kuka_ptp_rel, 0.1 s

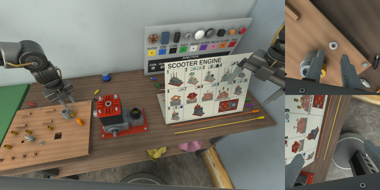R joints 140 46 -131 125 -70 25 -150, 428 -341 266, 0 0 -100, -76 -65 0, 110. L joints 102 50 -125 103 -63 2 6, 486 397 49, -1 0 -100, 70 -71 0, 30. Torso joints 742. Base. Camera 125 4 606, 61 3 -79, 5 -100 0

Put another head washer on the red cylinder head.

L: PTP_REL {A1 -0.32, A2 -0.06, A3 0.02, A4 -0.11, A5 0.20, A6 -0.18, A7 -0.04}
